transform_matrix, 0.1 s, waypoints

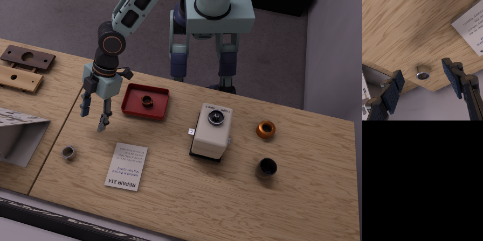R 509 -426 109, 38 -37 -85, 68 73 -1, 68. Base. Camera 854 -179 820, -42 4 -91, 4 100 3
matrix: -0.625 0.682 0.380 0.509 0.574 0.731 -0.369 -0.426 -0.529 -0.012 -0.848 0.109; gripper: 0.068
base: 0.000 0.000 0.000

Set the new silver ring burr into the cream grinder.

matrix: -0.614 0.688 0.388 0.564 0.574 0.726 -0.378 -0.500 -0.542 -0.009 -0.840 0.094
